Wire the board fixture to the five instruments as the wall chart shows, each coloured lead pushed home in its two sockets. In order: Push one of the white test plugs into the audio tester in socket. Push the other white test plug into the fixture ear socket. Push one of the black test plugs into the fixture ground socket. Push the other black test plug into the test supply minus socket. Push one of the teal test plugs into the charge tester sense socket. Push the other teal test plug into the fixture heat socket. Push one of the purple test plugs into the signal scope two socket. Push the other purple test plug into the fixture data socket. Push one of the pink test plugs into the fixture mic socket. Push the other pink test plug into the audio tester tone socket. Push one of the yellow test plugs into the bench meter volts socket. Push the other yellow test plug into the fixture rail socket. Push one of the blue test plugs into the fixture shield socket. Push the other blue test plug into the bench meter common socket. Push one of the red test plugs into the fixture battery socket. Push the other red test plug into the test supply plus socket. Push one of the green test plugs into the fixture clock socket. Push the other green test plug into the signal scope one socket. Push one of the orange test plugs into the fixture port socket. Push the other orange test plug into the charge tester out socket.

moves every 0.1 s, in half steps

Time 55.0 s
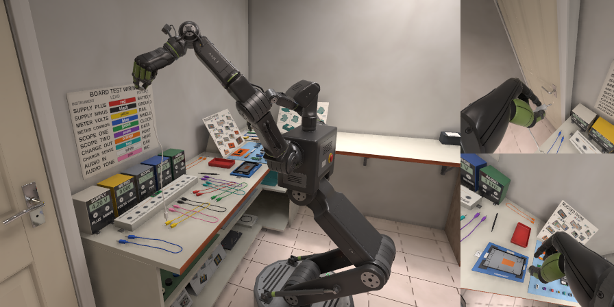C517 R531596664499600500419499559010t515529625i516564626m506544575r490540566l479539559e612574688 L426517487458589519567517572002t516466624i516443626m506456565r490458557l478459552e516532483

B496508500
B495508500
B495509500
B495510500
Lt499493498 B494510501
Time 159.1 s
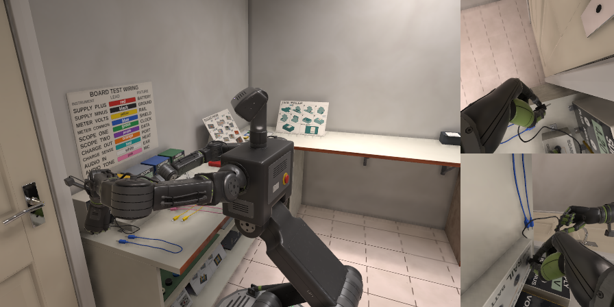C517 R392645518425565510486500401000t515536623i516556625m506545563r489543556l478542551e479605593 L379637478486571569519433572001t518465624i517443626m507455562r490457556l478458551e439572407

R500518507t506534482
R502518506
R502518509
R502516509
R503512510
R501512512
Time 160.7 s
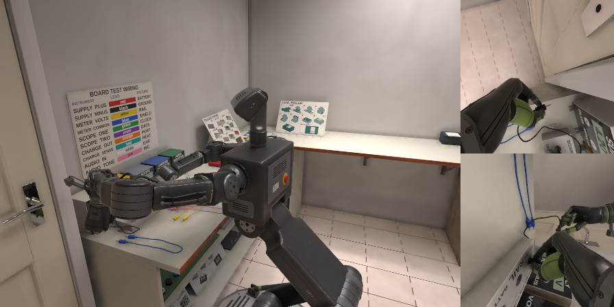C517 R392646518425566511486500401001t515536624i516559626m506545563r489543556l478542551e479606593 L378637478486571569519433572001t517465624i517443626m507455562r490457556l478458551e439572407

R498500501t500496500i500503500
R498498501t500492500i499507499m500500502r500500502l500499501
Rt500492500i499508499m500500504r500498504l501497503
Rt500495501i499506500m500499504r500499503l500499504
Ri500501500m500499507r501497504l500499503
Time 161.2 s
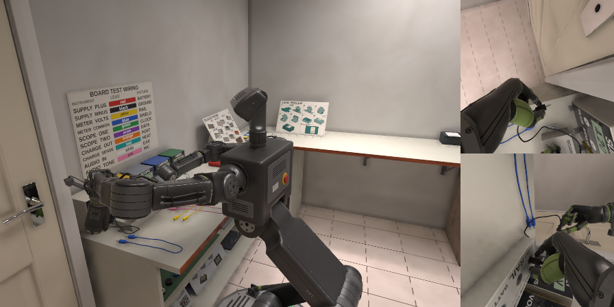C517 R391647518426566511486501401013t515527624i515567625m507544567r490541560l478540554e479606593 L378637478486571569519433572001t517465624i517443626m507455562r490457556l478458551e439572407

Rm500500504r501498504l500501504
Rm500501504l501499504
R504494499m500500502r500500502l501499504 L502496503
R512478499m500500502r500500502 L502490516
R518460501m500500502 L499482533
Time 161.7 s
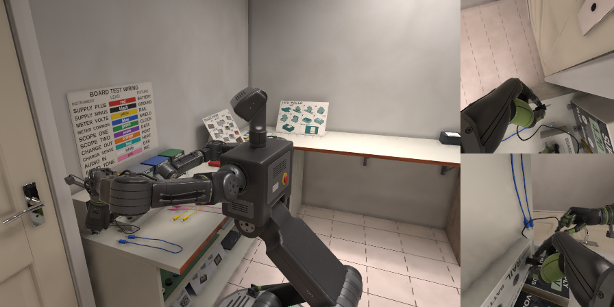C517 R393643518426566511486501401013t515527624i515566625m507544572r490539564l479539559e479605593 L378636480486571569519433572001t516465624i517443626m507455562r490457556l478458551e439571408

R515446511 L497474560
R506440525498502501500m500500502r500501501 L496466582
R490444537498504507500 L495468591
R475456543498504511500 L496476592
R461466548499504513500 L493496589
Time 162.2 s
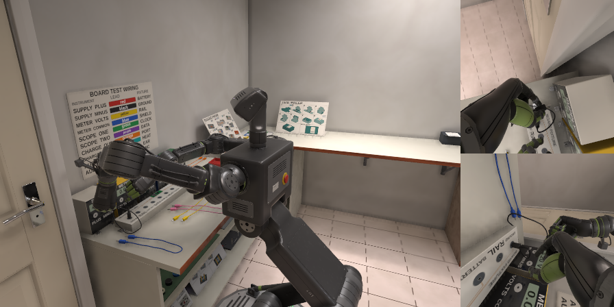C517 R390630526422562512483499401013t515527624i515566625m507544574r491540566l479539559e481598599 L376629502485571569519434572001t516465624i517443626m507455562r490457556l478458551e430555427

R458474548499506513500 L492516580
R474486532 L494528549
L497528520
L501514502
hold
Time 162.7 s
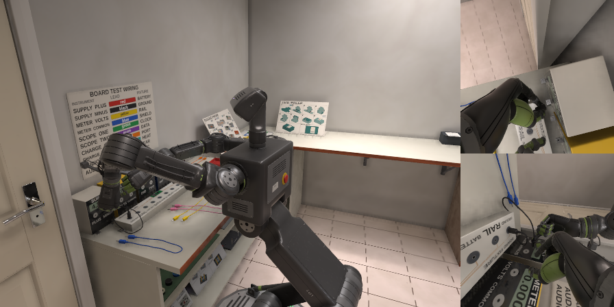C517 R385627532420559514481498402013t515527624i515566625m507544574r491540566l479539559e482597600 L374635511485571569519433572001t516465624i517443626m507455562r490457556l478458551e425554440

hold
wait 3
L503498500
R503496500
Lt501483494i503518493
L502504503501504502500t501482493i503519492
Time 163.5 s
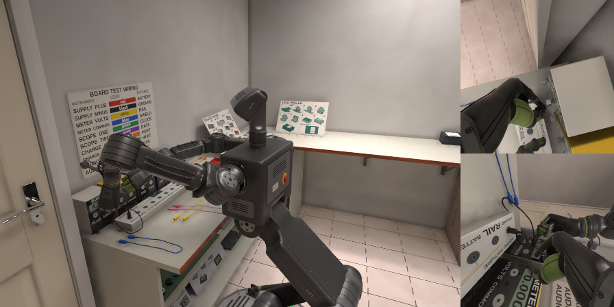C517 R385627532420559514481498402013t515527624i515566625m507544574r491540566l479539559e482597600 L374635511485571569519433572001t516465624i517443626m507455562r490457556l478458551e425554439

L504512505502508503500
R503498500 L505522506503512508500t502482493i500519491
L503526508504516509500
L500518507503512508500t506482494
L498508507502506506500
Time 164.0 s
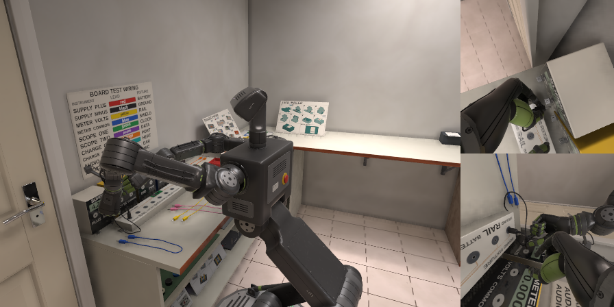C517 R385627532420559514481498402013t515527624i515566625m507544574r491540566l479539559e482597600 L374641513489568572530433568001t514465624i516444625m507455562r490457556l478458551e424557439

hold
L501498502500500500500
hold
hold
Li503518493
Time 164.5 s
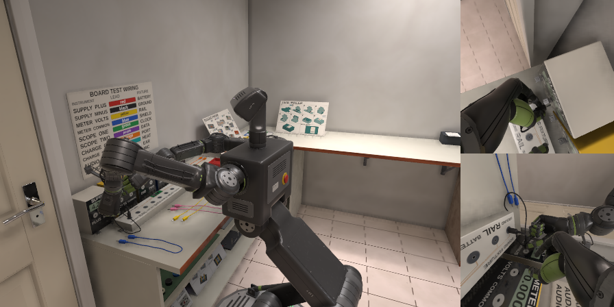C517 R385627532420559514481498402013t515527624i515566625m507544574r491540566l479539559e482597600 L374641514489568573531433567001t516466624i516444625m507455562r490457556l478458551e423557439

hold
hold
L500498500
L498496501
L497496502t501481493
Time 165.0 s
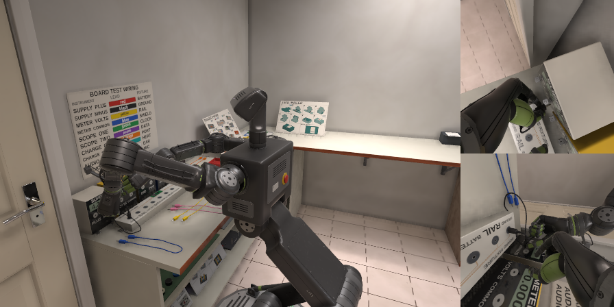C517 R385627532420559514481498402013t515527624i515566625m507544574r491540566l479539559e482597600 L373641514489568573531433567001t517465624i516444626m507455562r490457556l478458551e423557439

L498498504
L498498504
L497496502
hold
L501498502
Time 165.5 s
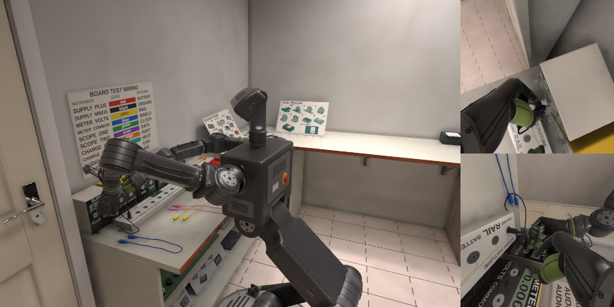C517 R385627532420559514481498402013t515527624i515566625m507544574r491540566l479539559e482597600 L372641514489568573531433567000t515465624i516443626m507455562r490457556l478458551e423558440

hold
hold
hold
hold
hold
hold
